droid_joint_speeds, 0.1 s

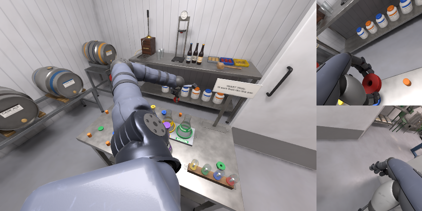R joints 104 33 -76 110 -108 97 -106, 516 -82 444, 0 0 -100, 100 0 0, 96, tips 15 -12 123, 21 106 124, 4 106 125, -13 107 122, -28 104 102. L joints 47 101 -69 100 54 -58 85, 384 668 200, 0 0 -100, -40 -92 0, 38, tips 15 -20 124, 24 -72 125, 6 -74 125, -10 -43 56, -22 -42 51. Torso joints 754. Head 75 41. Camera 73 82 694, 20 73 -66, 96 -27 0

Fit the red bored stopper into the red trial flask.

[0.00, 0.00, 0.00, 0.00, 0.00, 0.00, 0.00, 0.00, 0.000, 0.000, 0.000, 0.000, 0.000, 0.000, 0.000, 0.000, 0.000, 0.000, 0.000, 0.000, 0.000, 0.000, 0.000, 0.01, 0.42, -0.02, 0.20, 0.25, -0.24, 0.37, 0.76, 0.000, 0.000, 0.000, 0.000, 0.000, 0.000, 0.000, 0.000, 0.000, 0.000, 0.000, 0.000, 0.000, 0.000, 0.000, 0.000, 0.00, 0.00]
